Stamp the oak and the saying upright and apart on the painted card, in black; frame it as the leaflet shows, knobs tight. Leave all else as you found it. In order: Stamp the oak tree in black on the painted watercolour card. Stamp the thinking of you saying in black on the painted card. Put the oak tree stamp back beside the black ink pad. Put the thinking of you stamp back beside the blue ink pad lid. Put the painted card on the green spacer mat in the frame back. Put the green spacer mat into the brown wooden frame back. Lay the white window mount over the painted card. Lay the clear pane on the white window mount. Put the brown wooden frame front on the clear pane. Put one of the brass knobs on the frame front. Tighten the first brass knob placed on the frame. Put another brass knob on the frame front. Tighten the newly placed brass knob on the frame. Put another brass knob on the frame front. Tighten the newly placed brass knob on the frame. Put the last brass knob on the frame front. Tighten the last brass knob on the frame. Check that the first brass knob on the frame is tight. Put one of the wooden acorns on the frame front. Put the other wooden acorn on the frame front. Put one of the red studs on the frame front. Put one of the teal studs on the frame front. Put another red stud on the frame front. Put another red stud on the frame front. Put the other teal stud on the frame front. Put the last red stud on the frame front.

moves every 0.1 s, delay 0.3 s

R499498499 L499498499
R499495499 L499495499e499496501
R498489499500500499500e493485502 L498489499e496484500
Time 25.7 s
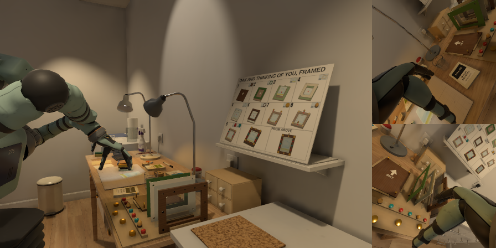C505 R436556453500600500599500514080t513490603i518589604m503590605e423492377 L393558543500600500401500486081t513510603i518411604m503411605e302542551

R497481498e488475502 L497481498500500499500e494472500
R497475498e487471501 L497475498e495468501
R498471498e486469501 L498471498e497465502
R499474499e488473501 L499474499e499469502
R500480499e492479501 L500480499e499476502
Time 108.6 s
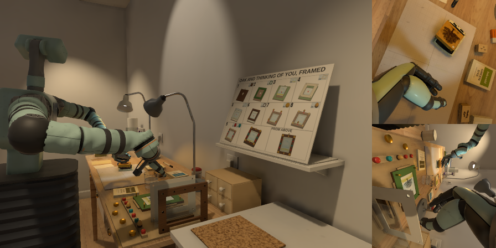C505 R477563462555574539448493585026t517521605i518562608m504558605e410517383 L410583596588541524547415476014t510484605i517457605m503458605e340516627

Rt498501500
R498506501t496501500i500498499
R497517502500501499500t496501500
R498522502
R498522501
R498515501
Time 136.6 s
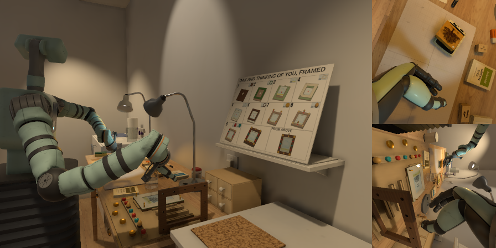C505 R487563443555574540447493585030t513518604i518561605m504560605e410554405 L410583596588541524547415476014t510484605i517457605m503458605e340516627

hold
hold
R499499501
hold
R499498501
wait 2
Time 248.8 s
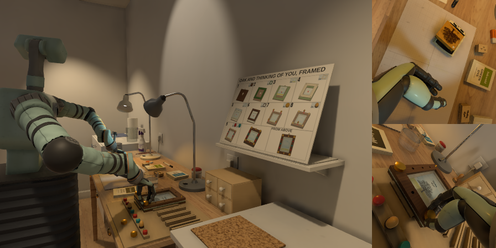C505 R457599480499600500577501564015t509525604i518551604m503553604e419535397 L410583596588541524547415476014t510484605i517457605m503458605e340516627

Rt507520493i499492497m500494497
Rt503507498i500497499m500498499
R502498500t500499500i501500500m500501500
R501497500t500499500i500502500m500502500
R501496500500499500500t500499500i500503500m500503500
R500491500500491500500t501499500i500503500m500503500
R499487500500481500500t501498499i500503500m500504500
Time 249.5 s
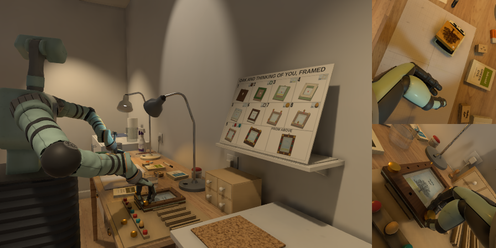C505 R458599480500600500579500562018t508522604i519552604m503554604e419535397 L410583596588541524547415476014t510484605i517457605m503458605e340516627

R498490500500470500500
R498494500500465501500t502497500i499503500
R500495499501478500500t503498501i499503501m500501501
R501496499501493500500t503499501i499503501m500501501
hold
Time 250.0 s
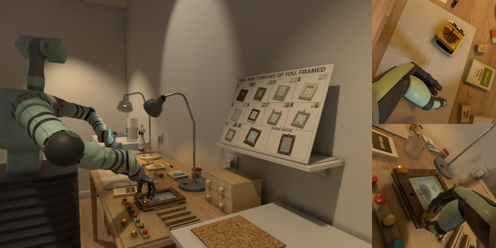C505 R457596481500600499552501585025t509520603i519556604m503559604e424523397 L410583596588541524547415476014t510484605i517457605m503458605e340516627

Ri500501500
R499500500t501503500i500498500m500497500
R499506500t501509500i500493500m500495500
R499511500t501510500i500491500m500495500
R499510500t500504500i500496500m500495500
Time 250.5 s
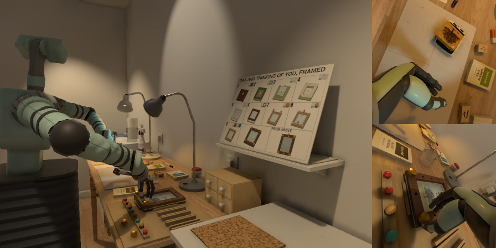C505 R458595480500600500541500591028t512518604i518559605m503560605e425521397 L410583596588541524547415476014t510484605i517457605m503458605e340516627

R499506499t500504500i500496500m500495500
R499506500t500501500i499500500m500499500
Rt501509498i499494499m500499499
Rt501511497i499494498
Rt501514496i500493498m500497499
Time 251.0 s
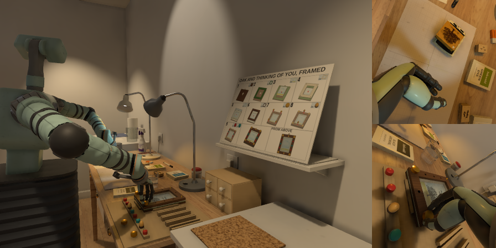C505 R458599480500600500541500591018t512523605i518553606m503553606e425524398 L409583596588541524547415476014t510484605i517457605m503458605e340516627

Rt501514496i500493498m500496499
Rt501515496i500492498
Rt501515496
R500498501500502499500t501516495i499491497
R499498501500513500500t501518494i499490496m501496498
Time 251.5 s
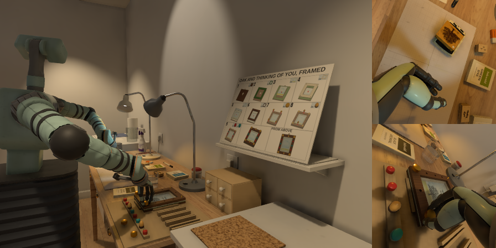C505 R458600480499600500541500591015t513524605i518551605m503552605e425524397 L410583596588541524547415476014t510484605i517457605m503458605e340516627

R499498500500525500500
R500498500500531499500t503520494i499490496m501495498
R501498500500530499500
R501497500500519499500t506521493i499489496m500493497
R501497500500507499500t507522492m500492497
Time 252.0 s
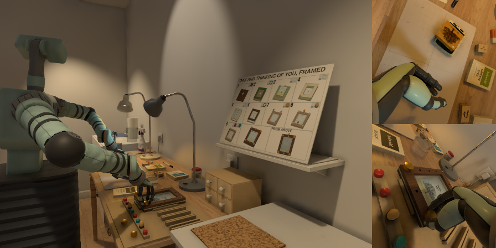C505 R457600480499600500567501574014t510524604i518550605m504553605e421532396 L410583596588541524547415476014t510484605i517457605m503458605e340516627

Rt509523492i498488496
Rt509524491i498488495m500492497
Rt507519494i498491497m500494498
Rt503507499i500497499m500498500
R500497499t500499500i501500500m500501500
R500496499t500499500i501501500m500501500
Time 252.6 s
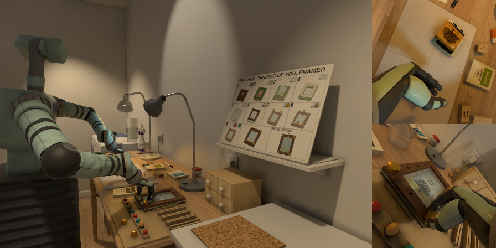C505 R458600481500600500579500561014t508524604i518550605m503553605e419536397 L410583596588541524547415476014t510484605i517457605m503458605e340516627

R500495499500498500500t501499500i500502500m500502500
R500491499500490500500t501498500i500502500m500503500
R499487500500481500500t501496499i500507499m500506499
R498490500499470500500t503496499i499509499
R498494500500465500500t503498500i499507500m500504500
R500495499501478500500t503499501
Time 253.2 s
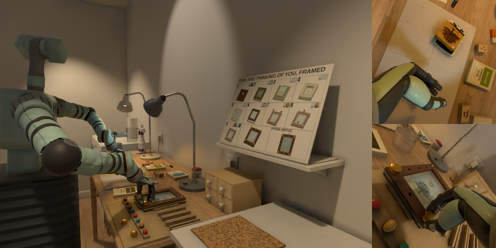C505 R458597481500600500569500573022t508520605i519553605m503556605e421531396 L410583596588541524547415476014t510484605i517457605m503458605e340516627

hold
Rt502501500
R499498500500499501500
hold
R499499500500500500500
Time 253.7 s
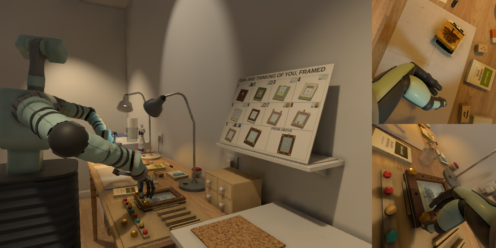C505 R458595480500600500542500591030t512518605i518560605m503560605e425522396 L410583596588541524547415476014t510484605i517457605m503458605e340516627

hold
hold
R500505500t500503500i499498500m500497500
R500511500t500508500i499492500m500492500
R500509500t500503500i500496500m500498500
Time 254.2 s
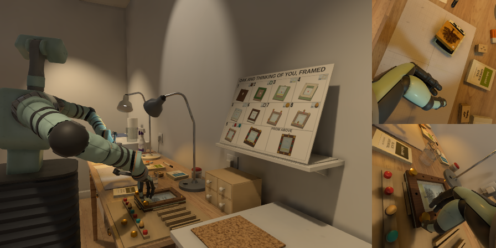C505 R458595480500600500541500591029t513519604i518560605m503560605e425522396 L410583596588541524547415476014t510484605i517457605m503458605e340516627

R499504500500500499500t501507498i500496499m500499499
R499501500t501508498i500498499m500501499
Rt501512497i500495499m500496499
Ri500495499
R500499501t501512497i500495499
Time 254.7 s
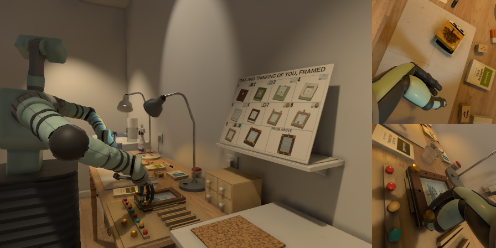C505 R458600480500600500541500591020t513522604i518554605m503556604e425524397 L410583596588541524547415476014t510484605i517457605m503458605e340516627

Rt501513497i499495499
Rt501514496i499494498m500498499
Rt501515496
R500498501500502500500t501516495i500493497
R500499501500513500500t501517495i500492498m501498500
R500499501500525500500t501518494i500492497
R500498501500531500500t502519494i499492497m500497499
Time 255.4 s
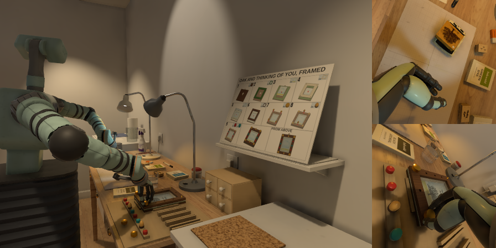C505 R458600480500600500542500591016t513524604i517553605m503553604e424525397 L410583596588541524547415476014t510484605i517457605m503458605e340516627

R501497501501531499500t504520493i499491497m500495498
R501497500501519498500t507521493i499490497
R501498500500507499500t508522492m500494498
R501498500t508523492i499490497
Rt509524491i499490496m500493497
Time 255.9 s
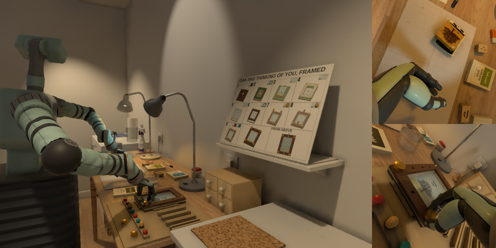C505 R458600480500600500577500563015t509525604i518551604m503553604e418536397 L410583596588541524547415476014t510484605i517457605m503458605e340516627

Rt507519494i499492497m501495498
Rt502506498i499497499m500498499
R501496500t500499500i500501500m500501500
Rt500499500i500501500m500501500
R500496499t501499500i500502500m500502500
R499496499t501499500i500502500m500503500
R499496500t501495499i500506500m500506500
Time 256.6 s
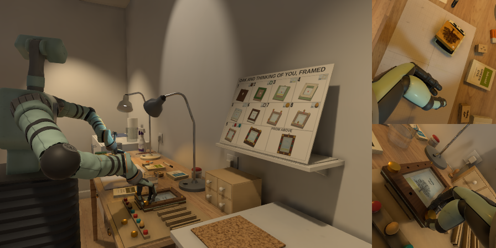C505 R458600481500600500579500561018t508522604i518552604m503554604e418536397 L410583596588541524547415476014t510484605i517457605m503458605e340516627

R499496500t503489500i500513501m500512501
R499495500t503487500i499515501m500514501
R499492500
R498490498500499500500t502495500i499506500
R493487490500495500500
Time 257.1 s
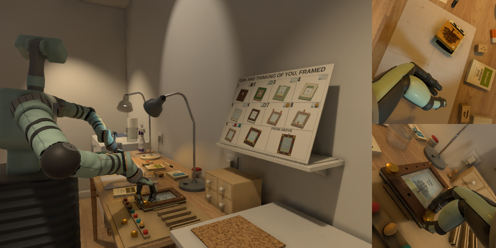C505 R458598480500600500579500561034t510515604i519562605m503563605e419535397 L410583596588541524547415476014t510484605i517457605m503458605e340516627

R487486480500491500500
R480492470500485500500
R475497463500479500500
R474499459500477500500
R475501461500478501500
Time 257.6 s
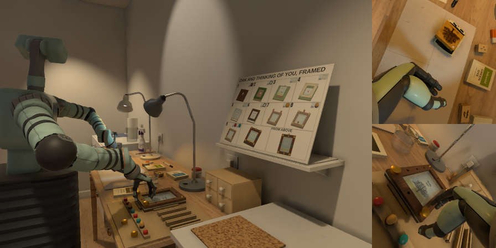C505 R454593474500600500572500569049t513508604i517570605m503570605e416524389 L410583596588541524547415476014t510484605i517457605m503458605e340516627

R481507472500482501500
R489513483500487500500
R495510491500493500500
hold
hold
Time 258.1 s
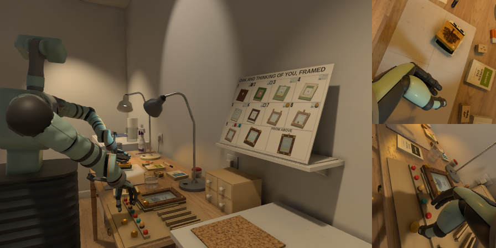C505 R442595456501600500541500591050t513508604i517570605m503570605e411505382 L410583596588541524547415476014t510484605i517457605m503458605e340516627

hold
hold
hold
R498499501
hold
hold
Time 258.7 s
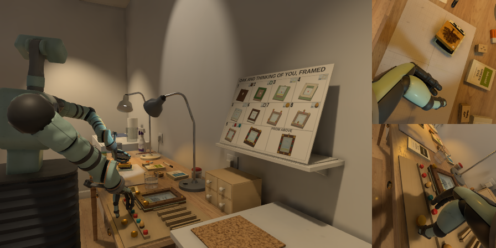C505 R442597454500600500538500593050t513508604i517570605m503570605e412505382 L410583596588541524547415476014t510484605i517457605m503458605e340516627

R499498500
hold
R500500500t500504501i500498500m500497500
R502506499t500506501i500495500m500495500
R504512498t500506500
R502514498i500495500m500495500
R500513500t500504500i500495500m500495500
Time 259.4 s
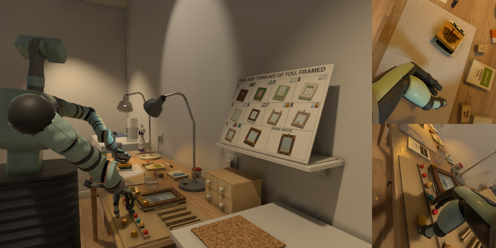C505 R442599455500600500538500593045t513510605i517568605m503568605e412506383 L410583596588541524547415476014t510484605i517457605m503458605e340516627

R499510500499500500500t500504500i500495500m500495500
R499507500t500504500i500494500m500495500
R500505499t500504500i500494500m500495500
Rt500504500i500494500m500495500
Rt500504500i500494500m500495500
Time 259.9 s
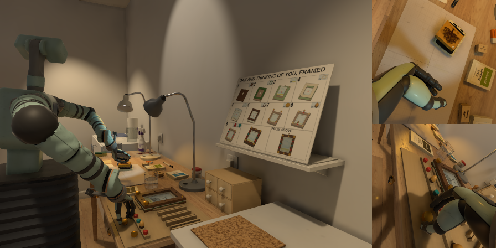C505 R443605454500600500538500593031t513517605i517561605m503560605e413512384 L410583596588541524547415476014t510484605i517457605m503458605e340516627

Rt500505500i500494500m500495500
R498498500t500505500i500494500m500495500
Rt499500500i500499500m500495500
R499497500m500495500
R499494500m500495500
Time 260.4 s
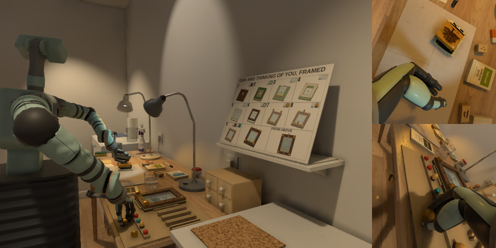C505 R443606454500600500538500593019t513521605i517553606m503553605e413512384 L410583596588541524547415476014t510484605i517457605m503458605e340516627

R499487501500499500500t500504499i500497499m500499499
R501473502500497500500t501510498i500493498m500499499
R509468508500494500500t501511498
R523478521500490500500t501512498i500493498m500497499
R535489532500486500500t501512497i500492497m500496498
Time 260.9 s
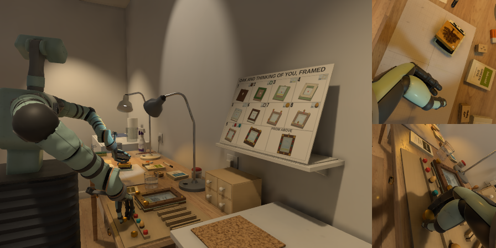C505 R444600454500600499536500593017t512521605i518552606m503550605e414506384 L410583596588541524547415476014t510484605i517457605m503458605e340516627

R539495536500484501500t501513496i499490497
R540497537501485501500t502515496i499489497m501495498
R539497536501485500500t502516495i499489496
R539498536500485499500t502517495i499488496
R539498536500485499500m500495498
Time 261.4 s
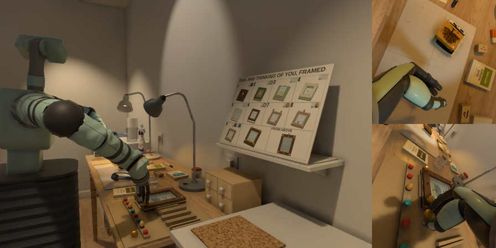C505 R462594471499600500511501599015t512523604i518552606m503549605e427512396 L410583596588542524547415476014t510484605i517457605m503458605e340516627

R539498535500485499500
R540498536500486499500
R536500533500487499500
R529503526499489498500
R519505517499493498500
